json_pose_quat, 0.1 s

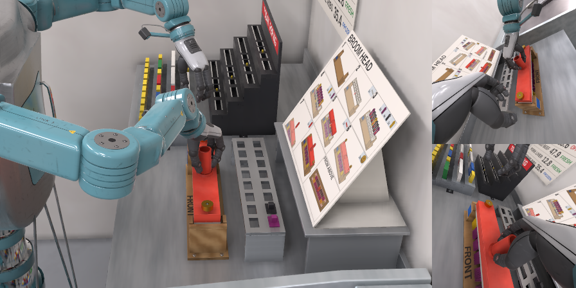R 508 -15 129, 0 -1 -100, 70 71 -1, 23, tips 14 28 124, 24 66 125, 7 66 125. L 487 186 213, 0 0 -100, -62 79 0, 40, tips 15 -19 124, 24 -74 125, 6 -74 125. Base. Camera 461 -1185 899, 5 85 -52, 100 -5 2
{"right": {"position": [0.508, -0.015, 0.129], "rotation": [0.001, 0.378, 0.926, -0.005], "gripper": 0.023, "thumb": [0.014, 0.028, 0.124], "index": [0.024, 0.066, 0.125], "middle": [0.007, 0.066, 0.125]}, "left": {"position": [0.487, 0.186, 0.213], "rotation": [0.002, -0.328, 0.945, 0.000], "gripper": 0.040, "thumb": [0.015, -0.019, 0.124], "index": [0.024, -0.074, 0.125], "middle": [0.006, -0.074, 0.125]}, "base": [0.000, 0.000, 0.000]}

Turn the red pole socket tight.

{"right": {"position": [0.509, -0.014, 0.130], "rotation": [0.001, 0.515, 0.857, -0.001], "gripper": 0.008, "thumb": [0.016, 0.038, 0.122], "index": [0.023, 0.060, 0.123], "middle": [0.007, 0.062, 0.124]}, "left": {"index": [0.023, -0.073, 0.125]}}
